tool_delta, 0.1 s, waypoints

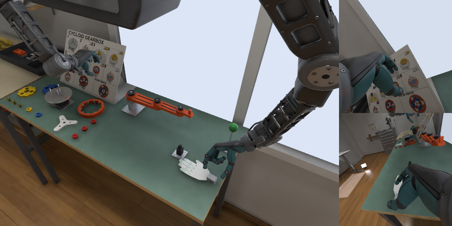R 158 689 482, -43 67 -60, -79 4 61, 36, tips 15 12 124, 15 81 125, 6 44 74, -10 40 66. L -348 536 936, 15 85 51, -24 53 -82, 52, tips 15 -14 124, 24 -81 126, 7 -80 125, -10 -40 66. Base. Camera 1555, 0 66 75, 100 0 0

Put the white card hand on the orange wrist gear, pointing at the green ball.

R496500504501499500494t500507500i500494500m500500499r500500500 L500501500499500501501t500500500i500500500m500500500r500500499 B500500500
